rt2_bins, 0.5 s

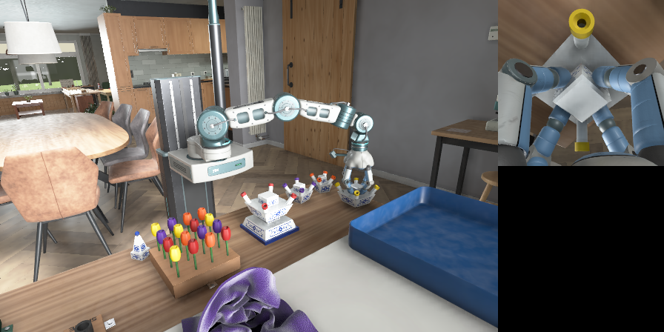R 527 418 813, 0 0 -100, 14 99 0, 39, tips 0 -29 157, 30 0 157, 0 29 157, -28 0 157. Base. Camera 1204 -551 1306, -78 53 -32, 57 82 -5

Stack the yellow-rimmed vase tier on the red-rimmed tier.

0 116 68 187 129 128 133 218 128 130 127 126 128 127 128 126 126 130 128 127 128 128 128
